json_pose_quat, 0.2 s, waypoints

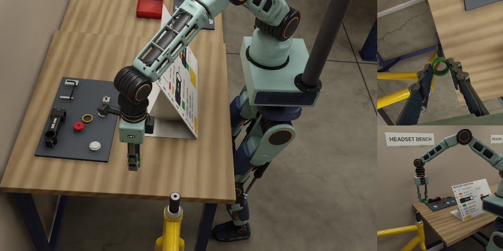R 467 409 200, 0 0 -100, -9 -100 0, 35. Base. Camera 427 1128 1167, -9 -65 -75, -100 5 8
{"arm": {"position": [0.467, 0.409, 0.200], "rotation": [0.001, -0.999, 0.046, -0.002], "gripper": 0.035}, "base": [0.000, 0.000, 0.000]}

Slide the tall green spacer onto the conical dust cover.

{"arm": {"position": [0.428, 0.443, 0.205], "rotation": [0.002, -0.999, 0.046, -0.001], "gripper": 0.000}}
